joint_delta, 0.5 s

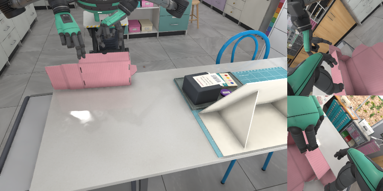R joints 82 48 -61 109 60 -79 32, 559 -132 941, 0 -6 -100, 93 38 -3, 88, tips 15 -5 124, 24 98 125, 6 98 125, -10 40 66, -21 39 60. L joints 78 36 -58 104 84 -70 -29, 516 9 938, 20 -4 -98, -8 99 -6, 58, tips 15 -10 124, 24 -83 125, 6 -83 125, -10 -40 66, -21 -39 60. Torso joints 190. Base. Camera 1272 -10 1284, -74 16 -65, 20 98 2

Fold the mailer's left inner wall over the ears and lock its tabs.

R430631569426748641001500t500500500m500500500r500501500l500500500 L559340494241567437457499t500500500i500500500m500500500r500500500l499500500
